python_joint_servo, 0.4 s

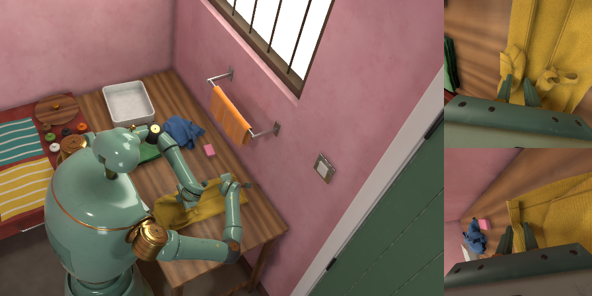R joints 73 35 -73 88 -129 52 57, 641 -86 35, 45 52 -73, -18 -74 -64, 22. L joints 102 -12 -108 86 -134 121 42, 418 -36 44, 10 42 -90, -22 -87 -43, 24. Torso joints 220. Base. Camera -272 -793 1672, 49 41 -77, 74 -66 12
right.servo_j([1.279, 0.610, -1.273, 1.541, -2.245, 0.906, 0.993])
right.gripper.move(0.022)
left.servo_j([1.781, -0.202, -1.888, 1.498, -2.341, 2.103, 0.739])
left.gripper.move(0.024)
torso.move(0.220)
base.move(0.000, 0.000, 0.000)

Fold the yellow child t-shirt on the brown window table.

right.servo_j([1.408, 0.650, -1.337, 1.628, -2.299, 1.112, 0.995])
left.servo_j([1.813, -0.090, -1.776, 1.607, -2.314, 2.068, 0.751])
